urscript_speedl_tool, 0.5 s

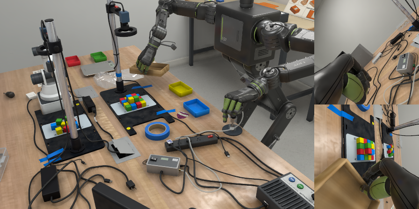R -102 731 1594, -34 89 30, -35 18 -92, 0, tips 17 36 125, 24 53 125, 4 51 124, -12 47 121, -28 49 110. L 218 639 952, -40 83 -39, 79 52 31, 0, tips 21 -44 80, 17 -48 125, 6 -44 74, -10 -40 66, -22 -39 60. Base. Camera 846, -2 51 86, 100 5 0

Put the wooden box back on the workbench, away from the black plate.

speedl(in_tool([-0.130, -0.141, 0.096, 0.14, 0.07, 0.30]), a=5) # right
rq_move(255) # right
set_thumb([0.000, 0.000, 0.000]) # right
set_index([0.000, 0.000, 0.000]) # right
set_middle([0.000, 0.000, 0.000]) # right
set_ring([0.000, 0.000, -0.003]) # right
set_little([0.000, 0.000, 0.000]) # right
speedl(in_tool([0.001, 0.000, -0.001, 0.00, 0.00, 0.00]), a=5) # left
rq_move(255) # left
set_thumb([0.000, 0.000, 0.000]) # left
set_index([0.000, 0.000, 0.000]) # left
set_middle([0.000, 0.000, 0.000]) # left
set_ring([0.000, 0.000, 0.000]) # left
set_little([0.000, 0.000, 0.000]) # left
set_base([0.000, 0.000, 0.000])
